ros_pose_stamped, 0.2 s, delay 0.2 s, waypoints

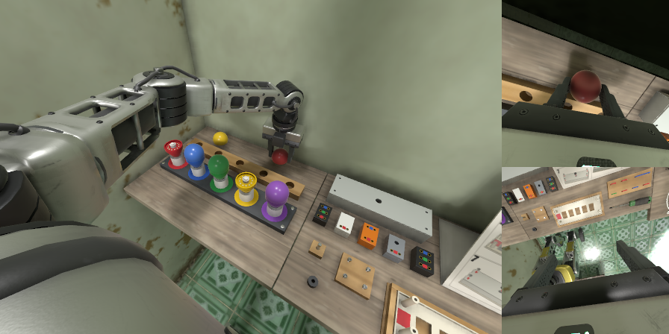R 265 -306 1211, 0 0 -100, 0 -100 0, 110. L 566 229 873, 7 1 -100, 14 -99 0, 53. Base. Head 33 46. Camera 108 44 1318, 58 38 -72, 55 -84 0
right_pose: {position: {x: 0.2650, y: -0.3056, z: 1.2111}, orientation: {x: -1.000, y: 0.000, z: 0.000, w: 0.000}}
right_gripper: {position: 0.1100}
left_pose: {position: {x: 0.5665, y: 0.2292, z: 0.8729}, orientation: {x: -0.997, y: -0.068, z: -0.034, w: 0.004}}
left_gripper: {position: 0.0530}
base: {forward: 0.0000, left: 0.0000, turn_left: 0.000}
head: {pan: 0.578, tilt: 0.798}

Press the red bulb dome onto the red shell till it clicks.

right_pose: {position: {x: 0.2648, y: -0.3052, z: 1.2113}, orientation: {x: -1.000, y: 0.000, z: 0.000, w: 0.000}}
left_pose: {position: {x: 0.5248, y: 0.2948, z: 0.9298}, orientation: {x: -0.997, y: -0.067, z: -0.034, w: 0.002}}
left_gripper: {position: 0.0475}
base: {forward: -0.0007, left: 0.0000, turn_left: 0.000}
head: {pan: 0.564, tilt: 0.796}
